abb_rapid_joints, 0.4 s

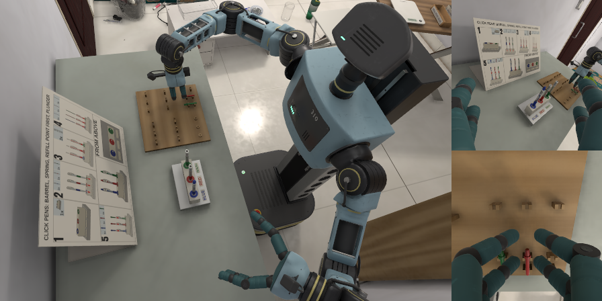R joints 71 61 -67 103 -95 101 -50, 459 -294 50, -7 0 -100, -1 -100 0, 16, tips 18 -16 131, 19 16 131, -19 16 131, -19 -16 131. L joints 21 45 37 117 -77 93 -91, 434 320 307, 61 -73 -30, -66 -68 32, 112, tips 19 66 131, 19 -66 131, -19 -66 131, -19 66 131. Torso joints 539. Base. Camera 556 362 875, -23 -41 -88, -96 27 12
T_ROB_R: MoveAbsJ [71.3,61.1,-66.5,102.7,-94.7,101.5,-49.9], vmax, fine, tool0;
T_ROB_R: g_MoveTo 15.9;
T_ROB_R: Set_thumb [18.4,-15.9,130.8];
T_ROB_R: Set_index [18.6,16.2,131.1];
T_ROB_R: Set_middle [-18.6,16.0,131.5];
T_ROB_R: Set_ring [-18.6,-16.0,131.0];
T_ROB_L: MoveAbsJ [20.7,45.1,36.9,117.2,-77.4,93.1,-91.4], vmax, fine, tool0;
T_ROB_L: g_MoveTo 111.7;
T_ROB_L: Set_thumb [18.6,66.1,131.0];
T_ROB_L: Set_index [18.6,-66.1,131.0];
T_ROB_L: Set_middle [-18.6,-66.1,131.0];
T_ROB_L: Set_ring [-18.6,66.1,131.0];
Set_torso [539.2];
Set_base [0.0,0.0,0.0];

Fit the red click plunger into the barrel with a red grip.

T_ROB_R: MoveAbsJ [70.4,61.5,-69.2,102.6,-95.8,98.1,-50.3], vmax, fine, tool0;
T_ROB_R: g_MoveTo 15.8;
T_ROB_R: Set_thumb [18.4,-15.5,130.7];
T_ROB_R: Set_middle [-18.6,15.7,131.4];
T_ROB_R: Set_ring [-18.6,-16.6,131.4];
